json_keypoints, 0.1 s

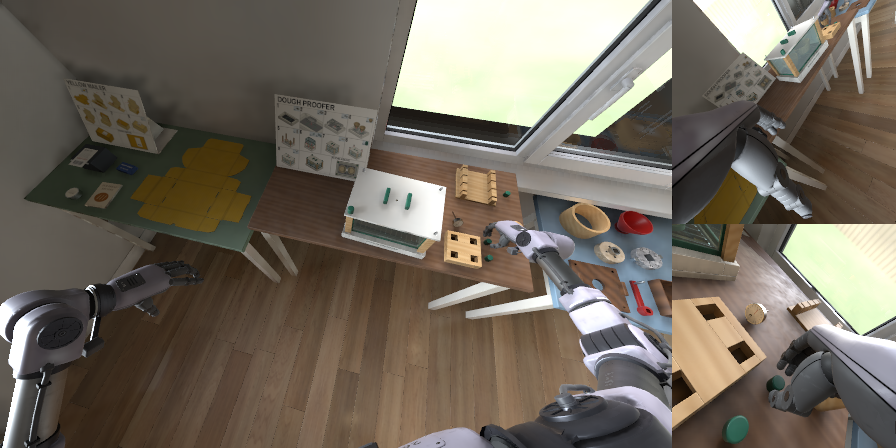R 367 -693 900, 0 0 -100, 98 -18 0, 31, tips 15 24 124, 23 70 125, 5 69 125, -11 40 66, -27 38 59. L 435 339 1114, 0 0 -100, -50 87 0, 96, tips 15 12 123, 26 -105 124, 5 -106 125, -16 -106 122, -40 -102 103. Base. Head -17 63. Camera 220 -19 1703, 43 -13 -89, -30 -95 0
{"right": {"points": [367.6, -693.0, 1019.6, 342.5, -688.3, 899.6, 392.4, -697.6, 899.5], "thumb": [15.3, 23.7, 124.1], "index": [22.5, 69.7, 125.2], "middle": [5.0, 69.2, 125.3], "ring": [-11.3, 39.8, 65.8], "little": [-27.0, 37.6, 59.2]}, "left": {"points": [434.9, 339.2, 1233.8, 406.1, 389.4, 1113.7, 463.9, 288.9, 1113.9], "thumb": [15.0, 12.0, 123.1], "index": [25.9, -105.5, 124.4], "middle": [5.0, -106.2, 125.3], "ring": [-16.1, -106.3, 121.7], "little": [-39.7, -102.0, 103.2]}, "base": [0.0, 0.0, 0.000], "head": [-0.301, 1.100]}

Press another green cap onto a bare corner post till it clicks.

{"right": {"points": [367.7, -692.7, 1012.3, 346.0, -688.8, 892.3, 388.9, -696.8, 892.3], "thumb": [15.3, 26.6, 124.1], "index": [22.5, 64.6, 125.2], "middle": [5.0, 64.1, 125.3], "ring": [-11.4, 39.8, 65.7], "little": [-27.2, 37.6, 59.1]}, "left": {"points": [434.9, 339.1, 1233.8, 406.1, 389.3, 1113.7, 463.9, 288.7, 1113.9], "thumb": [15.0, 11.9, 123.1], "index": [25.9, -105.4, 124.4]}, "head": [-0.298, 1.100]}
